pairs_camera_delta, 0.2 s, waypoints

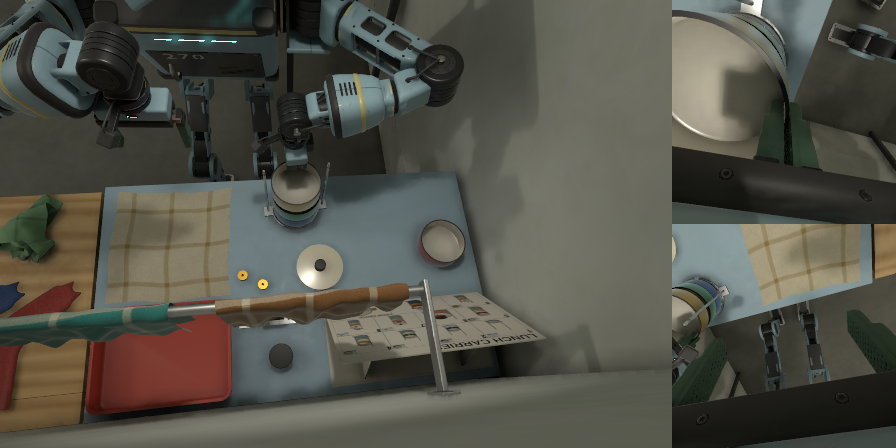R -337 -155 787, -10 36 93, -99 2 -11, 110. L -108 -152 1080, -11 35 93, -18 -93 33, 3. Base. Camera 1106, 10 -36 -93

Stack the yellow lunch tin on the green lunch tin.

R: position x=+0 y=+0 z=-1 | L: position x=+0 y=+2 z=+3 rotation rx=-0.1 ry=+0.1 rz=-0.2 grip=-3
